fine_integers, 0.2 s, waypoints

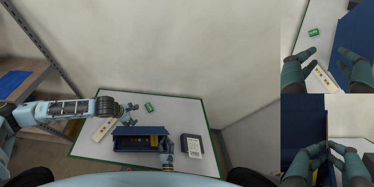R 291 -154 122, 100 -4 -2, -4 -100 -1, 0, tips 19 -6 130, 19 6 130, -19 6 130, -19 -6 130. L 372 48 280, 26 -37 -89, -96 -20 -20, 49, tips 19 32 131, 19 -33 131, -19 -33 131, -19 32 131. Base. Head 0 53. Camera 124 2 817, 60 0 -80, 0 -100 0
29080,-15353,12159,22287,-631,21841,0,1864,-604,12975,1857,638,13035,-1857,628,13021,-1857,-640,12997,37233,4774,27970,22427,-19140,6838,4927,1860,3244,13087,1857,-3303,13076,-1857,-3267,13083,-1857,3223,13130,0,0,0,14,9293

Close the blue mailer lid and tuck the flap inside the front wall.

29243,-15408,12042,22302,-623,21880,0,1862,1589,11673,1857,-2424,10915,-1857,-2392,10932,-1857,2128,11230,34484,-704,28344,22344,-21668,1748,4956,1860,3246,13084,1857,-3304,13096,-1857,-3284,13110,-1857,3247,13134,3,1,1,27,9274
